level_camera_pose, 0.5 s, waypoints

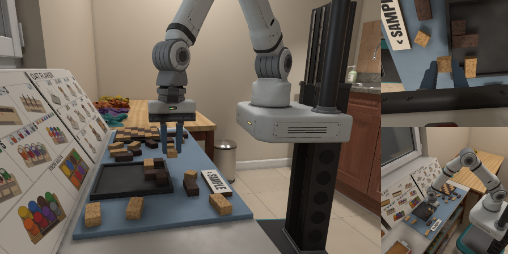R -46 198 596, 0 100 0, -98 0 -20, 24. Camera 278, 0 23 97, 100 -1 0
R489549399500600500402500480024

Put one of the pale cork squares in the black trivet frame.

R485553378499600500402499480000
